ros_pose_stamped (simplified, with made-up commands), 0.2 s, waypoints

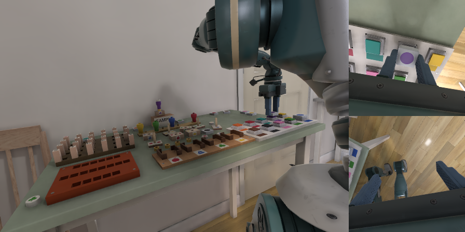R 384 -271 235, 0 0 -100, 0 -100 0, 110. L 445 78 45, 0 0 -100, 71 -70 0, 36. Base. Camera -361 210 211, 91 37 -20, 36 -93 -10
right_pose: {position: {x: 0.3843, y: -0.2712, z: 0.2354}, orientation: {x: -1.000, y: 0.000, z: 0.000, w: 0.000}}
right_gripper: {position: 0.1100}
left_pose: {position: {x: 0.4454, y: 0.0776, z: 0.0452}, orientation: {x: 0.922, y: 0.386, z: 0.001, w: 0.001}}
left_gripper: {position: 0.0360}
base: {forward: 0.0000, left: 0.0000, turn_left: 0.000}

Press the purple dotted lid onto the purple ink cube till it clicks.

left_pose: {position: {x: 0.4439, y: 0.0781, z: 0.0403}, orientation: {x: 0.922, y: 0.386, z: 0.001, w: 0.001}}
left_gripper: {position: 0.0270}
base: {forward: -0.0001, left: -0.0001, turn_left: 0.000}
